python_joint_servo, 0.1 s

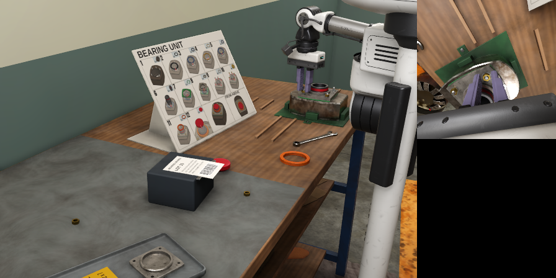R joints 78 99 -83 88 -82 98 -87, 701 -313 946, -1 0 -100, 99 13 -1, 19. Torso joints 579. Base. Camera -245 845 1360, 72 -58 -38, -63 -78 0
arm.servo_j([1.369, 1.723, -1.447, 1.528, -1.427, 1.706, -1.519])
arm.gripper.move(0.019)
torso.move(0.579)
base.move(0.000, 0.000, 0.000)

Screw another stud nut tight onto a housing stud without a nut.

arm.servo_j([1.368, 1.720, -1.450, 1.526, -1.427, 1.706, -1.517])
